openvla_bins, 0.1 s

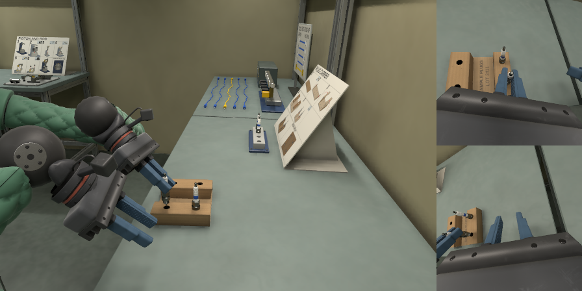R -120 141 529, 70 60 39, -2 56 -83, 30. L -111 86 684, 71 70 4, -29 35 -89, 9. Base. Camera 430, 2 -93 -38

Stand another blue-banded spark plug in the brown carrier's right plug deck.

128 128 128 128 128 128 70 128 128 129 128 128 128 1 128 128 128
